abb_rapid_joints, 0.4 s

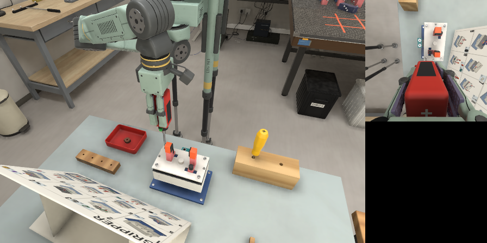R joints 39 112 -67 96 -65 108 -23, 674 112 251, 1 1 -100, 100 -3 1, 41. Torso joints 603. Base. Camera 1063 290 631, -69 -21 -70, -28 96 -2
MoveAbsJ [39.0,111.5,-67.3,95.9,-65.3,108.0,-23.2], vmax, fine, tool0;
g_MoveTo 41.4;
Set_torso [603.5];
Set_base [0.0,0.0,0.0];

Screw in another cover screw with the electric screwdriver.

MoveAbsJ [38.4,112.3,-66.8,93.5,-64.9,109.2,-24.4], vmax, fine, tool0;
g_MoveTo 31.9;
